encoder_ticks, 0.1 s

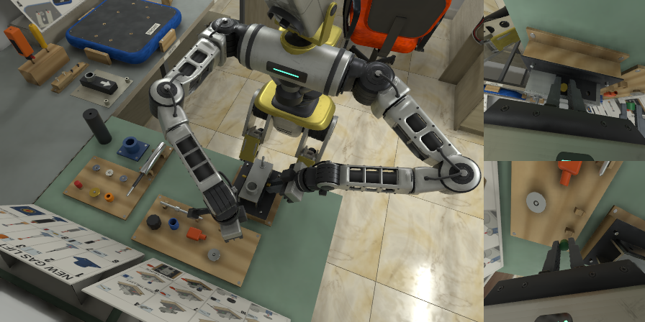R joints 91 5 -105 67 -75 72 -71, 484 33 839, -9 13 -99, -77 -63 -1, 17. L joints 68 61 -97 132 -103 37 -18, 299 68 830, 5 -68 -73, 100 8 -1, 14. Torso joints 360. Base. Camera 766 188 1665, -51 -25 -83, -45 89 1
3078,2106,851,2809,1196,2871,1241,17,2817,2746,945,3555,874,2465,1838,14,360,0,0,2048

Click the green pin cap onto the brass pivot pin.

3033,2314,925,2996,1291,2812,1275,0,2817,2745,945,3555,872,2466,1839,0,360,0,0,2048
